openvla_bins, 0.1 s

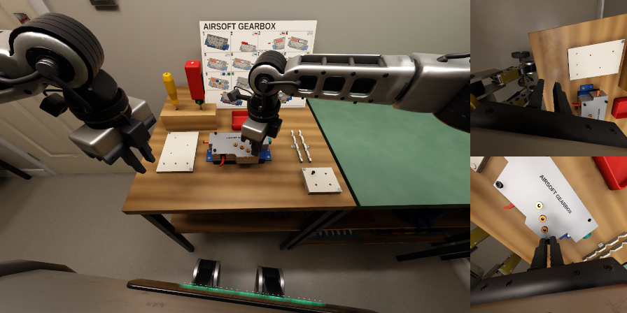R 60 -19 464, 0 62 79, 48 -69 54, 8. L -191 12 351, 0 62 79, 37 -73 57, 19. Base. Head 6 52. Camera 436, 0 -62 -79

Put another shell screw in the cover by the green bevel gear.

128 129 129 128 128 128 0 128 128 128 128 128 128 45 128 128 128 128 128
